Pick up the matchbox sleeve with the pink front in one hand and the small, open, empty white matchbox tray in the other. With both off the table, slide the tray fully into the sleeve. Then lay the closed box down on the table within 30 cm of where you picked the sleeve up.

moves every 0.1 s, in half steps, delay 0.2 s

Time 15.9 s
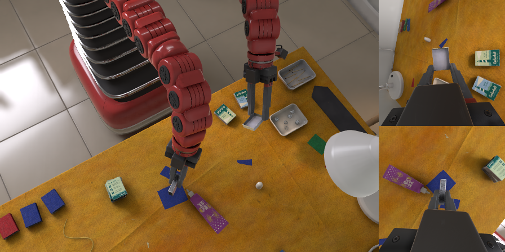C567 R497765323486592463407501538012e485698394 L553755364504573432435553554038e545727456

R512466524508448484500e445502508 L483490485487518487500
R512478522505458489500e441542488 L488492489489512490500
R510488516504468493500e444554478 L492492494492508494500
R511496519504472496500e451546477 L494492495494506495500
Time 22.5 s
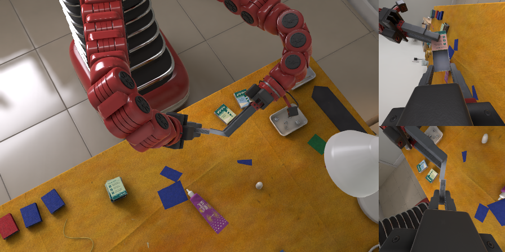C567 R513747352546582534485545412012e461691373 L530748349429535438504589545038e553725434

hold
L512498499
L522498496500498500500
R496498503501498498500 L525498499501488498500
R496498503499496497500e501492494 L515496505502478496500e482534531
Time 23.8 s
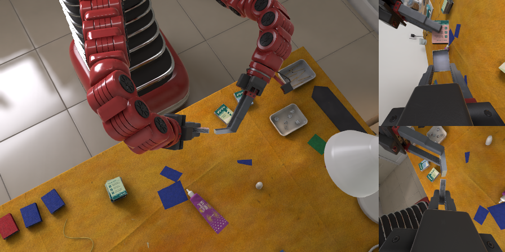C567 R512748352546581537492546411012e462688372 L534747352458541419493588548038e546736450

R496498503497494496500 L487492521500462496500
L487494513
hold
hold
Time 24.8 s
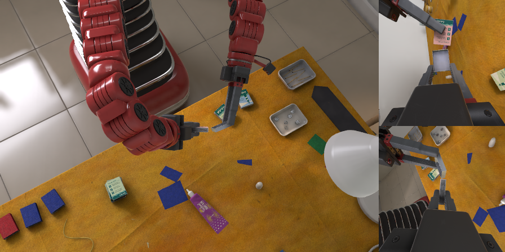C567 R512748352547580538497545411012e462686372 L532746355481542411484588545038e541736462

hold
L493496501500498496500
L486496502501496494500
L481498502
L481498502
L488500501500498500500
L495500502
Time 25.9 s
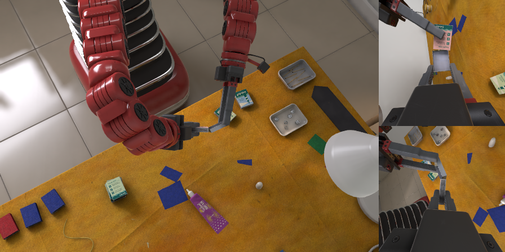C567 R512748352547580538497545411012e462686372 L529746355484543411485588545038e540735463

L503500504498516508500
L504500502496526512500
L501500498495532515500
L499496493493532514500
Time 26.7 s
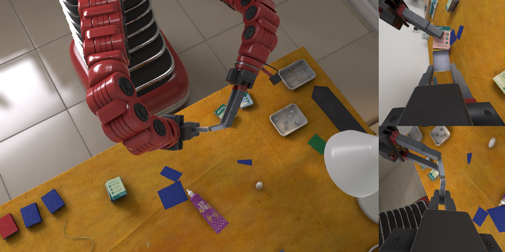C567 R512748352547580538496545411012e462686372 L530748355461537416485588546038e543740458

L495502493494530512500
R500496504502498501500 L495500493495530511500
L494500495497526510500
hold
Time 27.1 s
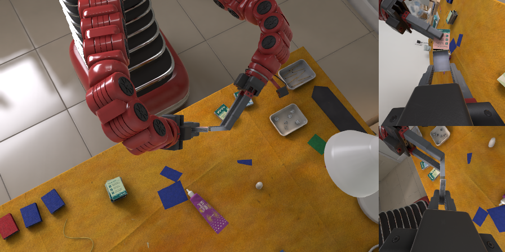C567 R511748352547580538496545411012e462686372 L530748353445531423486588545038e546740451

R499498502500500500500
hold
R501498503
hold
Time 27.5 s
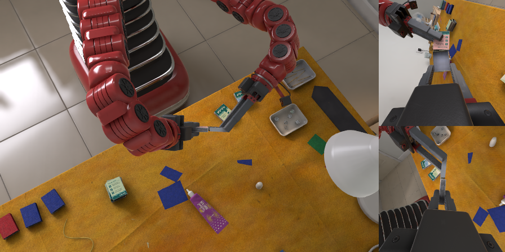C567 R511748352546580539497546411012e462685371 L529748352437528428487588545038e548737445

L497498501500500500500
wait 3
L498500499
L497500496
L496502494
L497502492
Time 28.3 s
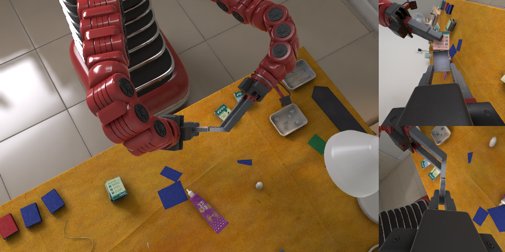C567 R511748352546580539497546411012e462685371 L529748352437528428488589545038e548737445

L497502492
L497502492
hold
hold
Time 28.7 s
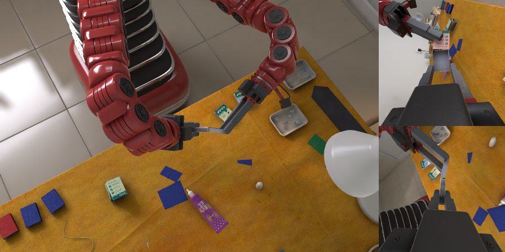C567 R511748352546580539496545411012e462685371 L529749351436528428488588545038e548737443

hold
hold
L500498500
L501500498
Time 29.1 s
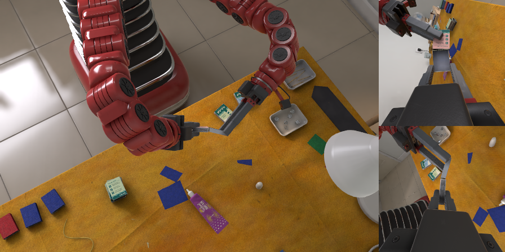C567 R512748352546580539497545411012e462685371 L529749350436528428488588545038e548737443

hold
L501500498
L499500497
L496500500
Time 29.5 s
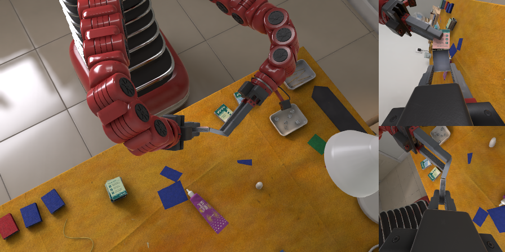C567 R512748352546580539497545411012e462685371 L529749350436528428487588545038e548737443

L496498504
L495496509
L498494513
L498494513
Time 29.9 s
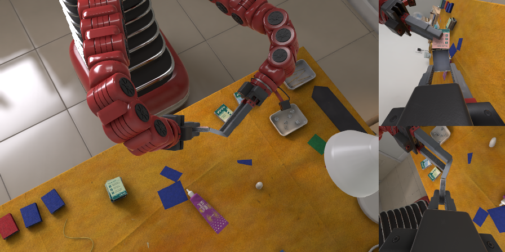C567 R512748353546580539497546411012e462685371 L529750350437528428487588545038e548737443

L497494510
hold
L497496505
hold
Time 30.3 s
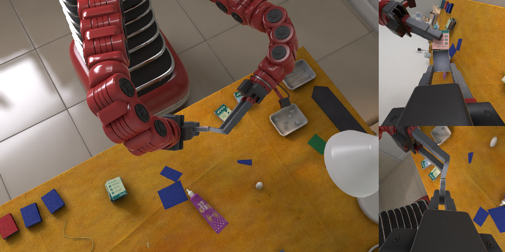C567 R511748353546580539497546411012e462685371 L529749351437528428488588545038e548738444

hold
hold
L501498498
L503498495
L502500492
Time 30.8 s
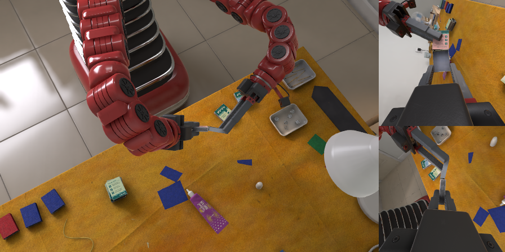C567 R511748353546580540497546411012e462685371 L529749352437528428488588545038e548738445

L502500492
L501500494
hold
hold
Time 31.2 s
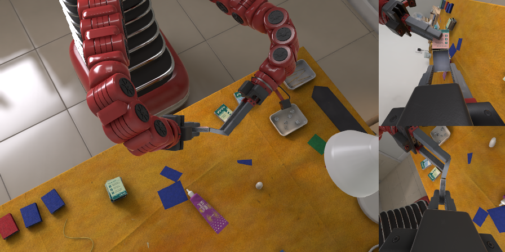C567 R512748352546580539497545411012e462685371 L529750351436528428487588545038e548737443

hold
hold
L499498502501496498500
L498496504500492496500
L498496504501488494500
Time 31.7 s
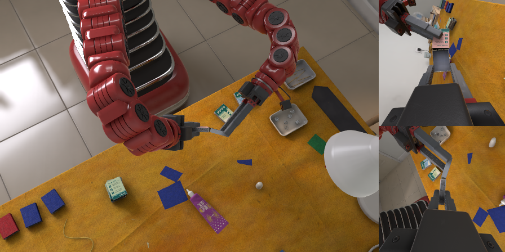C567 R512748352546580539497545411012e462685371 L529750350436528428488588545038e548737443

L497494505502486492500
L497496505502484492500
L496496507502484492500
L496498507502482492500
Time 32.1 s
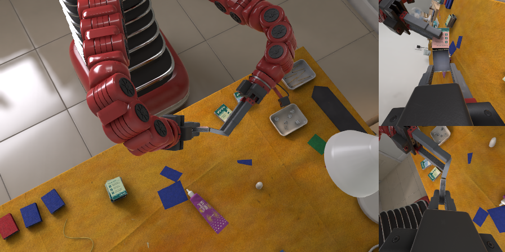C567 R512748352546580539497545411012e462685371 L529749350441530425488588545038e547738445

L497494505502482492500
L497494505502484492500
L494496508501486494500
L497496505500490496500
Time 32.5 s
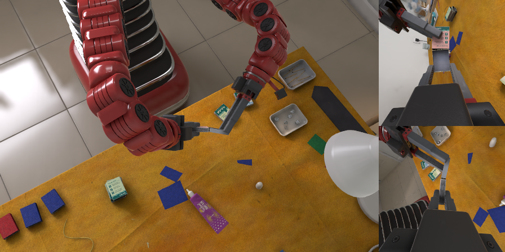C567 R512748352546580539497546411012e462685371 L529749351452535420488588545038e543741451

L498496504
hold
hold
hold
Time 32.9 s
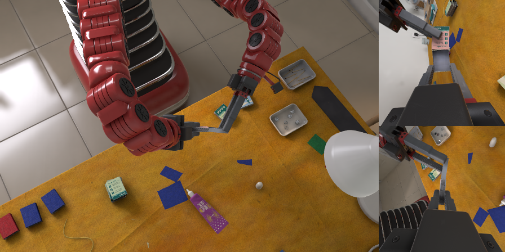C567 R512748353546580539497546411012e462685371 L529749352457536417487588545038e542741453

hold
L496496503500500496500e502492501
L495494502500498491500e501488503
L492494503500498487500
L490492502501500485500
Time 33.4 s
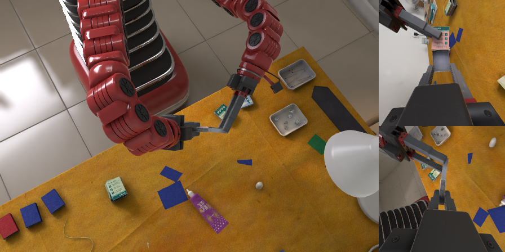C567 R512748352546580539497546411012e462685371 L529749352457537417488588545038e542741453

L490492502500502487500
L488492501499504488500
L484494501499506493500
L482494500499508497500
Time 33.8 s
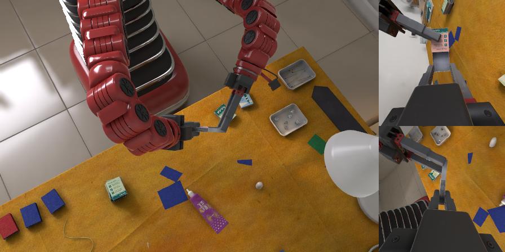C567 R512748353546580539497546411012e462685371 L527748352460540417495589545038e542739454

L479494501499510502500
L481496502500510504500
L480498503501512507500
L480498503501514507500
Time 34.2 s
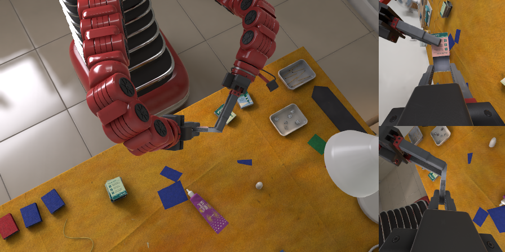C567 R512748352546580539497545411012e462685371 L524748352457540419498589545038e542739452

L483496503
hold
L493494501499504502500
L497496501
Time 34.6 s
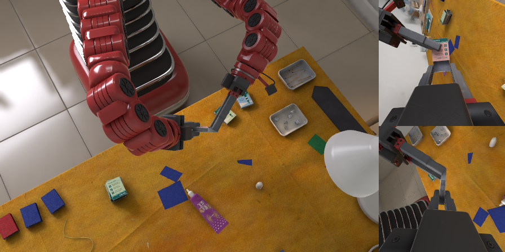C567 R512748353546580539497546411012e462686371 L522748352451539422498589546038e542739451

hold
hold
L499496502500500500507
hold
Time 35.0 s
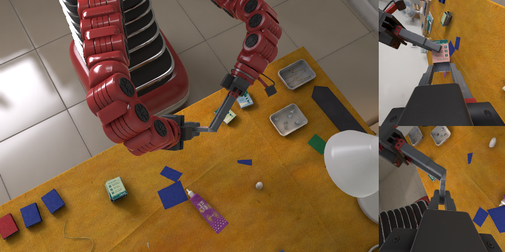C567 R512748352546580539497545411012e462685371 L522748352450538422498589546038e542739450

hold
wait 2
L509498500
L523500498
L533502497
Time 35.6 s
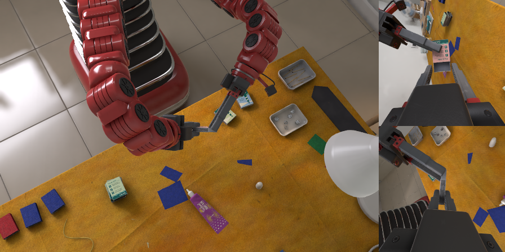C567 R512748352546580539497546411012e462685371 L522747352450538422498589546045e542739450

L536502496
L527504496
hold
hold
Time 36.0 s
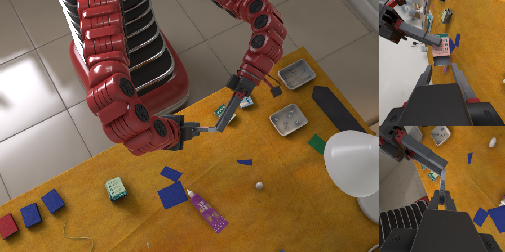C567 R512748352546580539497545411012e462685371 L527748351450538423498589545045e544738449

L502496501
hold
L499496502
L499496502498500499496
hold
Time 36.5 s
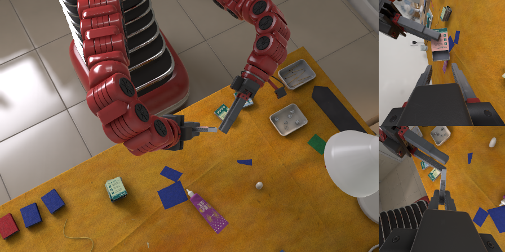C567 R512748352546580539497546411012e462685371 L528748351450538423498589546045e545737448

hold
L499498502500500500496
hold
L499498502500500500496
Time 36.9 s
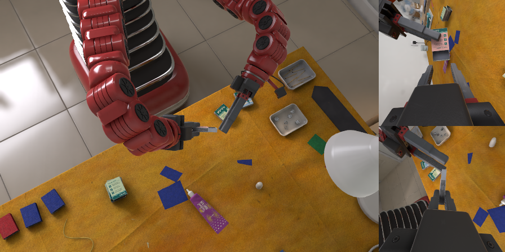C567 R512748352546580539497546411012e462685371 L528748351450538422498589545036e545737448

hold
L497498501500500500496
hold
L497498501500500500496
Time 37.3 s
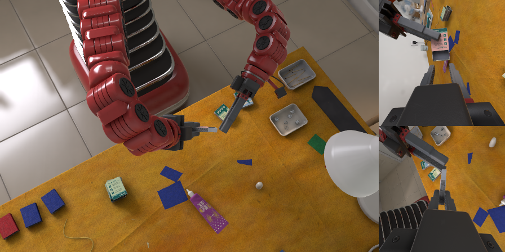C567 R512748352546580539497546411012e462685371 L528748351450538422498589545028e545737448

hold
L496496503
L492496503
L487496503
L484498501
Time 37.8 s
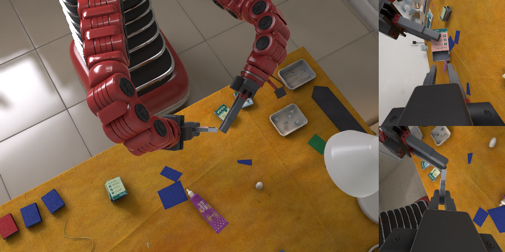C567 R512748352546580539497546411012e462685371 L528748351450538422498589545025e544738449

L484498501
L484498501
L481498502
L479498503
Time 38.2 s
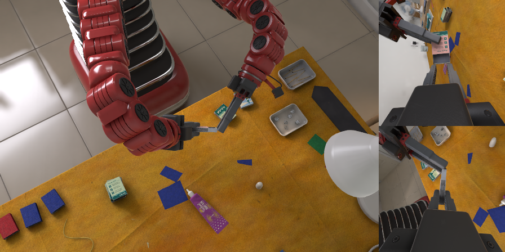C567 R512748352546580539497546411012e462685371 L526748351450538422498589545025e544738449

L477498502
L477498502
L475496501500502500500
L473496500
